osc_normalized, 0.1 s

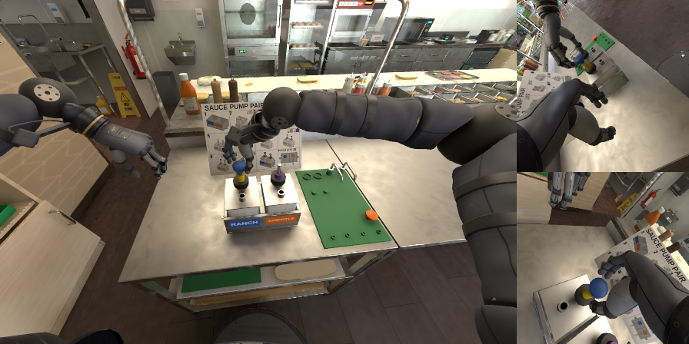R 494 80 231, -1 6 -100, 65 76 4, 50, tips 15 14 124, 24 79 126, 6 79 126, -10 41 60, -22 40 55. L 441 322 232, -1 0 -100, -10 100 0, 44, tips 15 -17 124, 23 -76 126, 6 -77 125, -10 -40 66, -21 -39 59. Base. Camera 132 5 562, 71 4 -71, 5 -100 0

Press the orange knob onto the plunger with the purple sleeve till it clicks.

[-0.002, -0.006, 0.032, 0.000, 0.000, 0.000, -0.07, 0.000, 0.000, 0.000, 0.000, 0.000, 0.000, 0.000, 0.000, 0.000, 0.000, 0.000, 0.000, 0.000, 0.000, 0.000, 0.000, 0.000, 0.000, 0.000, 0.000, 0.000, 0.08, 0.000, 0.000, 0.000, 0.000, 0.000, 0.000, 0.000, 0.000, 0.000, 0.000, 0.000, 0.000, 0.000, 0.000, 0.000, 0.000, 0.000, 0.000]
